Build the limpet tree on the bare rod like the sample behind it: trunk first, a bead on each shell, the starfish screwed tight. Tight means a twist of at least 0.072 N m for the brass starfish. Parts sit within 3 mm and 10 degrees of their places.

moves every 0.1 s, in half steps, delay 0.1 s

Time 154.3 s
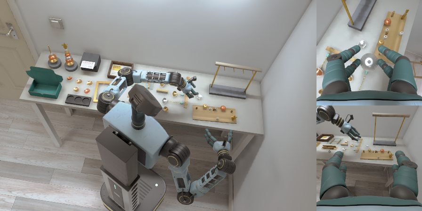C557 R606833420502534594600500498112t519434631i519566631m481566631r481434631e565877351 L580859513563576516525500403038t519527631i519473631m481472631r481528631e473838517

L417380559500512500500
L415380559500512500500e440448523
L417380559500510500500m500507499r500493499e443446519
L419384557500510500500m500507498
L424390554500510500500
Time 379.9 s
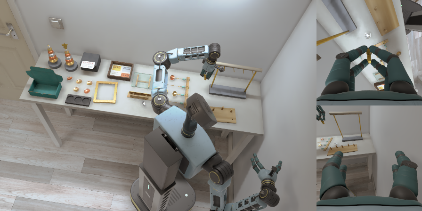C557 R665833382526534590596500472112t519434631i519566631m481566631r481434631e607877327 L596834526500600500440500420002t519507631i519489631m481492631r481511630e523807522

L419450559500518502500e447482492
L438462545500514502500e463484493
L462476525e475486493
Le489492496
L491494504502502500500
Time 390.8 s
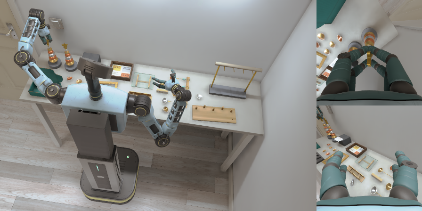C557 R533833513454534582587500549112t519434631i519566631m481566631r481434631e532877433 L341844586500600500437500578000t518504631i519493630m481495630r481507629e336808512

L500506498
Lt500494497r500495498
Li500508497m500507497
L501500496r500494498
L501500496i500509496m500508496
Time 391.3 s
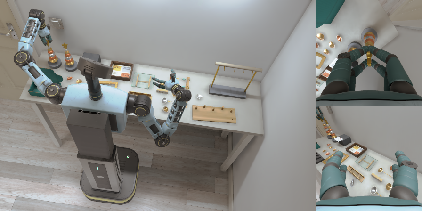C557 R533833513454534582587500549112t519434631i519566631m481566631r481434631e532877433 L341845586500600500437500578000t518504630i519493630m481496630r481507629e336808512

Lt500494497r500493497
Lt500493497i500510496
Lm500509496
Lr500492497
Li500511495
Lt500492496i500512494m500510495r500491496
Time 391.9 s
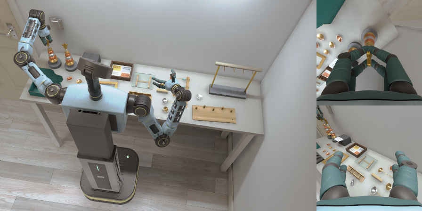C557 R533833513454534582587500549112t519434631i519566631m481566631r481434631e532877433 L341845586500600500437500578000t518504631i519493631m481496630r481507629e335808512

L500500498i500513494m500511494
L500502498t500491496r500490495
L500504498m500512494
L500504498
Lt500490495i500514493m500513493r500489495
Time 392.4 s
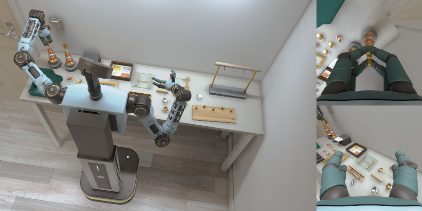C557 R533833513454534582587500549112t519434631i519566631m481566631r481434631e532877433 L340846586500600500437500578000t518504631i519494630m481496630r481506629e335809512

L503502496t500494497i500509496m500507497r500494498
Li500508496m500506497r500495498
hold
L500500498
Lt500494498
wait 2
Lt500497498i500506497m500505497r500497498
Lt500507499i500496499m500494499r500506500
Lt500518500i500485500m500483501r500516501
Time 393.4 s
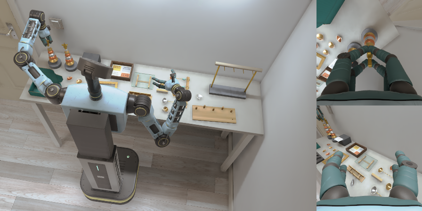C557 R533833513454534582587500549112t519434631i519566631m481566631r481434631e532877433 L341846586500600500437500578000t519504631i519492631m481495630r481508630e335809512

Lt500519500i500482500m500479501r500518501
Lt500516501i500485501r500514501
hold
Lt500504500
hold
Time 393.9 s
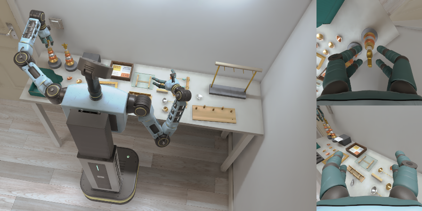C557 R533833513454534582587500549112t519434631i519566631m481566631r481434631e532877433 L341847586500600500437500578036t519526631i519474631m481474631r481526631e335809512

L500496498500496500500
L500488498500490500500
L500482498500478500500
L500478498500466500500
L500480498500444500500
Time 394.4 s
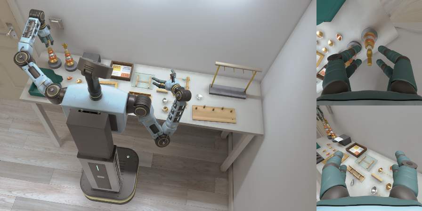C557 R533833513454534582587500549112t519434631i519566631m481566631r481434631e532877433 L341845586500600500432500573037t519527631i519474631m481473631r481526631e336809512

L500486498500414500500
L500490498500388500500e504492501
L500494498500374500500
L500494498500368500500
L502496498500366500500
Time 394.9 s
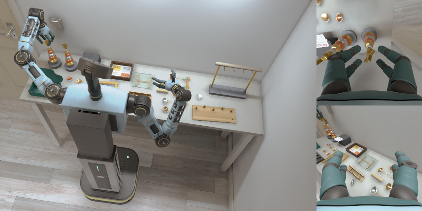C557 R533833513454534582587500549112t519434631i519566631m481566631r481434631e533877433 L341843586500600500402500519037t519527631i519474631m481473631r481526631e336807512

L500498498500364500500
L500500498500364500500
L500500498500362500500e500496498
L500498498500364500500
L500498498500364500500
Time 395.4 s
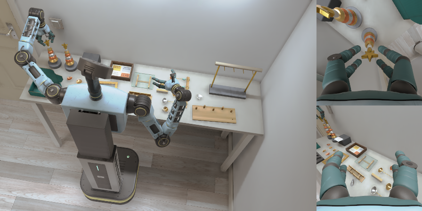C557 R533833513454534582587500549112t519434631i519566631m481566631r481434631e533877433 L341843586500600500425500434037t519527631i519474631m481473631r481526631e336808512

L501498496500364500500
L501498496500364500500
L501498496500364500500
L500498498500364500500e502494500
L500498498500364502500
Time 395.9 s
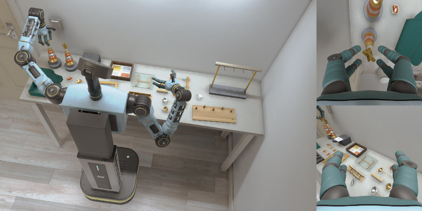C557 R533833513454534582587500549112t519434631i519566631m481566631r481434631e532877433 L341843586500600500516500401037t519527631i519474631m481473631r481526631e336808512

L500498498502384502500
L500498498502424500500
hold
hold
L501500496500496500500
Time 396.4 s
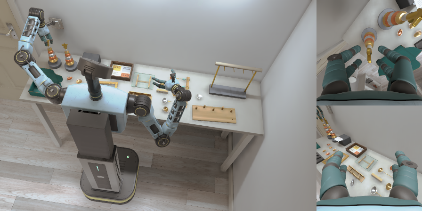C557 R533833513454534582587500549112t519434631i519566631m481566631r481434631e532877433 L341842586500600500562500422037t519527631i519474631m481473631r481526631e336807512

hold
hold
L500498498
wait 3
Lt500488500i500512500m500512500r500489500
L499498496t500495500i500505500m500505500r500495500
Lt500495500i500505500m500505500r500495500
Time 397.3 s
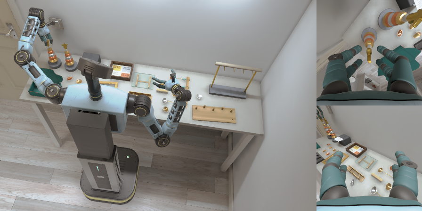C557 R533833513454534582587500549112t519434631i519566631m481566631r481434631e532877433 L341842586500600500562500422024t519520631i519480631m481479631r481520631e336807512

Lt500495500i500506500m500505500r500495500
Lt500495500
Lt500495500m500505500r500495500
Lt500495500i500506500m500505500r500495500
Lt500495500i500506500m500505500r500495500
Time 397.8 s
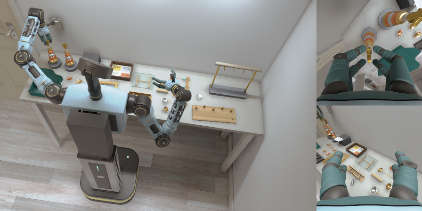C557 R533833513454534582587500549112t519434631i519566631m481566631r481434631e532877433 L340842586500600500562500422012t519514631i519486631m481485631r481515631e336807512

Lt500495500i500506500m500505500r500495500
L500500498t500495500i500500499m500505500r500495500
Lt500499500m500505500r500495500
Lt500498499i500504498m500502499r500498499
Lt500494497i500513496m500509496r500492496
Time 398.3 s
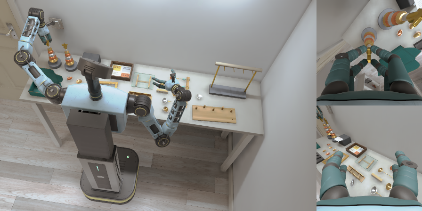C557 R533833513454534582587500549112t519434631i519566631m481566631r481434631e532877433 L340842586500600500562500422006t519510631i519488631m481489632r481511632e336807512

Lt500489495i500519492m500516492r500485492
Lt500487494i500521490m500519490r500481490
hold
L500500498
L500502498500506500500
L500502498500542500500
L500502498500586500500
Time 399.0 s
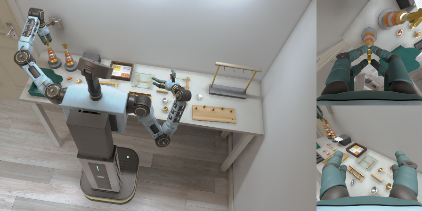C557 R533833513454534582587500549112t519434631i519566631m481566631r481434631e532877433 L340843586500600500562500422002t519509631i519490631m481491631r481510631e336807512

L500500498500620500500
L500500498500638500500
L500500498500644500500e500498498
L500500498500646500500
L500500498500646500500
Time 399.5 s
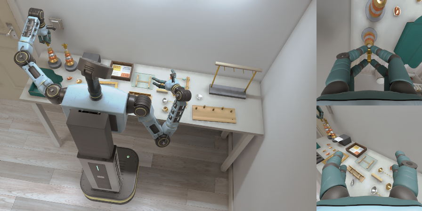C557 R533833513454534582587500549112t519434631i519566631m481566631r481434631e533877433 L340843586500600500495500400002t519509631i519490631m481491630r481510631e336808512

L500500498500646500500
L500500498500646502500
L500500498500646502500e502498502
L500500498500646502500
L500500498500646500500
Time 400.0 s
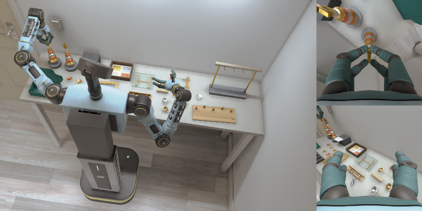C557 R533833513454534582587500549112t519434631i519566631m481566631r481434631e533877433 L340843586500600500414500448002t519509631i519490631m481491630r481510631e336808512

L500502498500646500500
L500502498500646500500e500498498
L500502498500646500500
L500500498500640500500
L500500498500602500500
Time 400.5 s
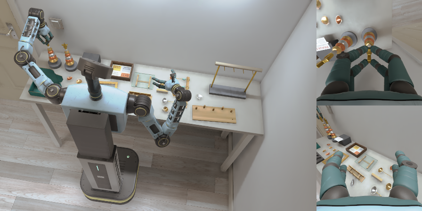C557 R533833513454534582587500549112t519434631i519566631m481566631r481434631e532877433 L340843586500600500409500542002t519509631i519490631m481491630r481510631e336807512

L500500498500560500500
hold
hold
hold
hold
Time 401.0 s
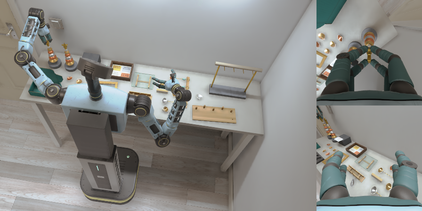C557 R533833513454534582587500549112t519434631i519566631m481566631r481434631e533877433 L340843586500600500437500578002t519509631i519490631m481491630r481510631e336808512

L500500498500494500500t500491496i500515494m500513494r500486494
L500500498500486500500t500497499i500505498m500505498r500495498
L500500498500464500500t500501500i500499500m500499500r500501500
L500498498500438500500t500503500i500497500m500497500r500503500
L500498498500404500500t500505500i500495500m500495500r500505500
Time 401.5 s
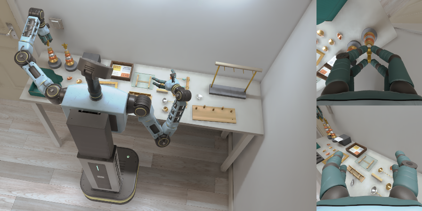C557 R533833513454534582587500549112t519434631i519566631m481566631r481434631e533877433 L340843586500600500429500571005t519511631i519489631m481489631r481511631e337808512

L498496498502376500500t500517500i500483500m500483500r500517500e498494498
L499496496502358500500t500519499i500486500r500514500
L499496496502350500500t500511500m500489500
L501496496500346500500t500502500m500496500
L502498498500346500500
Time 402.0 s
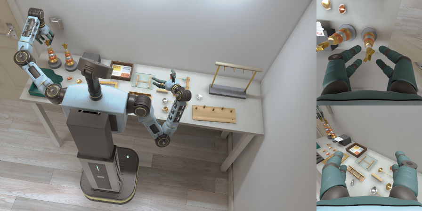C557 R533833513454534582587500549112t519434631i519566631m481566631r481434631e533877433 L340842586500600500400500494038t519528631i519474631m481474631r481526631e336807512

L502498498500346500500e504496503
L500498498500346500500
L500498498500344500500
L501498496500344500500
L500500498500344500500
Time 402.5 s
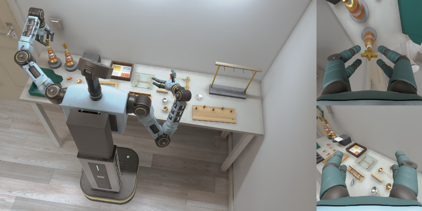C557 R533833513454534582587500549112t519434631i519566631m481566631r481434631e533877433 L340842586500600499464499407037t519527631i519474631m481474631r481526631e337807512

L500500498502344500500e498498498
L500500498502344500500
L499498496502354500500
L501498496500394500500
L500498498500442500500t500494500i500506500m500506500r500494500
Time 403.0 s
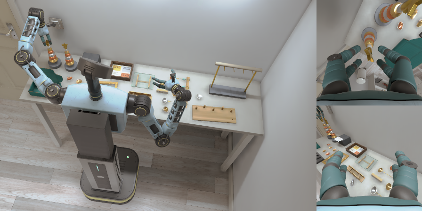C557 R533833513454534582587500549112t519434631i519566631m481566631r481434631e532877433 L340842586500600500552500415037t519527631i519474631m481474631r481526631e336807512

L500500498500480500500t500488500i500512500m500512500r500488500
L500500498500504500500t500489500
L500498498500530500500t500496499i500506499m500506499r500494499
L500498498500558500500t500497500i500504500m500504500r500496500
L500498498500594500500t500496499i500507498m500506498r500494498
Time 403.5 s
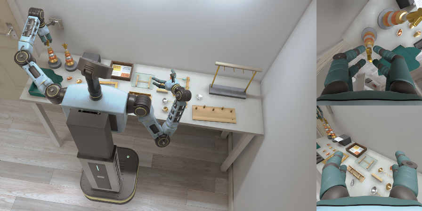C557 R533833513454534582587500549112t519434631i519566631m481566631r481434631e532877433 L340842586500600499559500419016t519516631i519484631m481484631r481516631e336807512

L500498498500622500500t500491497i500514495m500513495r500487495e501496496
L501498496500642500500t500488495i500518492m500517492r500482492
L501498496500650500500t500502501i500497501m500497501r500502501
L501498496500654500500t500504502i500494502m500494502r500504502
L501498496500654500500t500505502i500494502m500494503r500505503
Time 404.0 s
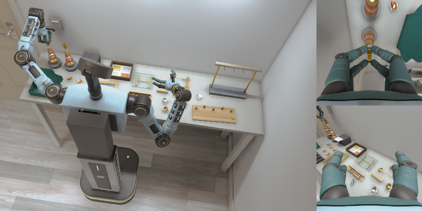C557 R533833513454534582587500549112t519434631i519566631m481566631r481434631e533877433 L340842586499600500469500405009t519512630i519488630m481488630r481512630e336807512

L500500498500654500500t500503501i500496502e500498498
L500502498500656500500t500501500m500499501r500501500
L500500498498656500500t500499500m500501500
L500500498498656500500t500499500i500501499r500499499
L500498498500656500500i500502499r500498500
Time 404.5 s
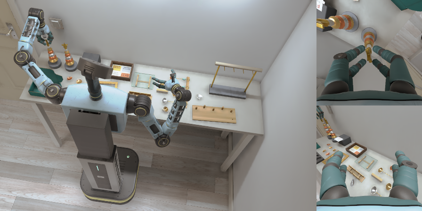C557 R533833513454534582587500549112t519434631i519566631m481566631r481434631e533877433 L340843586500600500405500469015t519515631i519483632m481485631r481515631e336807512

L500498498500656500500r500498500e502498502
L500498498500656500500
L501498496500646500500
L501500496500602500500i500502499
L501498496500550500500t500506500i500496499m500494500r500505499
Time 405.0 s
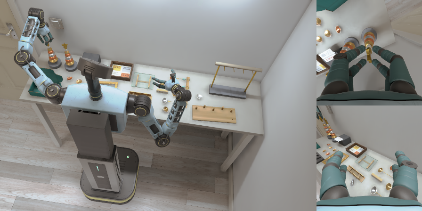C557 R533833513454534582587500549112t519434631i519566631m481566631r481434631e532877433 L340843586500600500423500564014t519514631i519484632m481486631r481515631e336808512

L500498498500492500500t500512500i500489500m500488500r500513499
L500496498500448500500i500489500r500513499
L500496498500408500500t500507500r500508500e502494500
L500498498502378500500
L500498498502358500500
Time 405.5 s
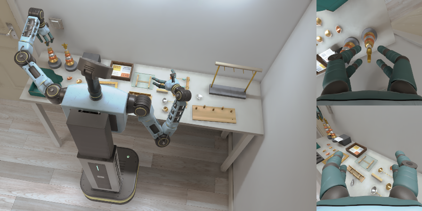C557 R533833513454534582587500549112t519434631i519566631m481566631r481434631e532877433 L340842586500600500410500543036t519526631i519474631m481474631r481526631e336807512

L501498496500350500500
L500498498500346500500
L500498498500346500500e504496503
L500498498500346500500
L500498498500344500500
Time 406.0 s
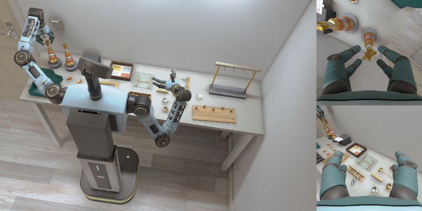C557 R533833513454534582587500549112t519434631i519566631m481566631r481434631e532877433 L340843586500600500411500454037t519526631i519473631m481474631r481527631e336808512

L501498496500344500500
L501500496500344500500e500498500
L500500498500346500500
L500500498502346500500
L500498498502344500500
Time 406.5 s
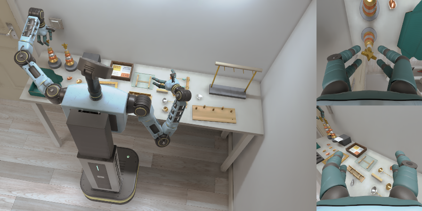C557 R533833513454534582587500549112t519434631i519566631m481566631r481434631e532877433 L340843586500600500505500400037t519526631i519473631m481474631r481527631e336807512

L501498496502352500500
L501498496500394500500
L500498498500442500500t500494500i500506500m500507500r500495500
L500498498500480500500t500488500i500512500m500512500r500488500
L500500498500502500500e502494500
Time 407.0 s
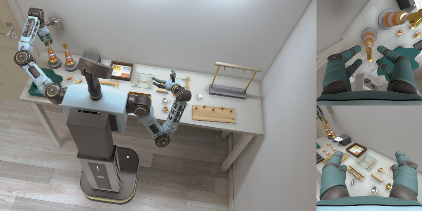C557 R533833513454534582587500549112t519434631i519566631m481566631r481434631e532877433 L340842586500600500565500424027t519521631i519478631m481479632r481523631e336808512

L500500498500530500500t500496499i500506499m500506498r500495499e501494496
L500498498500558500500t500497500i500504500m500503500r500497500
L500498498500594500500t500496499i500506498m500506498r500495498
L501498496500622500500t500491497i500513496m500513496r500487496
L501498496500642500500t500488495i500518492m500518492r500482492
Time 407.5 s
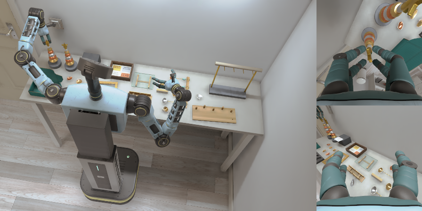C557 R533833513454534582587500549112t519434631i519566631m481566631r481434631e533877433 L340843586500600500537500407011t519513631i519486631m481487630r481515630e336807512

L501500496500650500500t500503501i500498501m500496501r500501501e500498502
L501498496500654500500t500505502i500495502m500494502r500504502
L501498496500654500500t500506502i500495502m500493502r500504502
L500500498500656500500t500503501i500496502m500496502
L500500498500656500500t500500501m500499501r500501501
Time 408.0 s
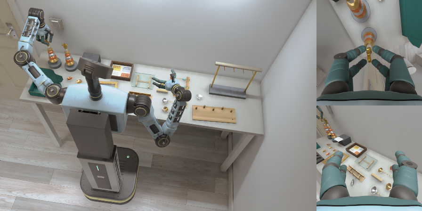C557 R533833513454534582587500549112t519434631i519566631m481566631r481434631e532877433 L340843586500600500442500419014t519515631i519485631m481486631r481514631e336807512

L500500498500656500500t500499500m500501500e502496502
L500500498500656500500i500501500r500499500
L500500498500656500500i500502499
L500500498500656500500
L500500498500654500500i500502499
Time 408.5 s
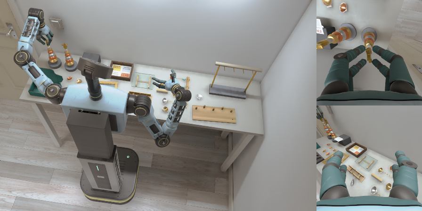C557 R533833513454534582587500549112t519434631i519566631m481566631r481434631e532877433 L340843586500600500400500510014t519514631i519484632m481486631r481515631e336807512

L500498498500648502500i500502499e503496505
L500498498500608502500i500502499
L500498498500564500500i500502499
L501498496500528500500i500502499
Li500502499
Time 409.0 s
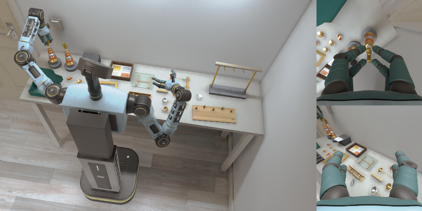C557 R533833513454534582587500549112t519434631i519566631m481566631r481434631e532877433 L340843586500600500436500577013t519514631i519485631m481486631r481515631e336807512

Li500502499
L500498498
hold
Lt500506500i500495500m500494500r500505500
L500498498500494500500t500512500i500487500m500488500r500512500
